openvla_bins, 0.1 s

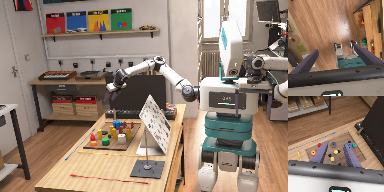R -237 24 1909, -40 59 70, 73 -26 64, 55. L 522 92 1349, 7 95 31, -92 -6 39, 128. Base. Camera 890, -7 -95 -31

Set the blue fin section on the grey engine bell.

121 126 146 128 136 130 116 128 128 128 128 128 128 255 128 128 128
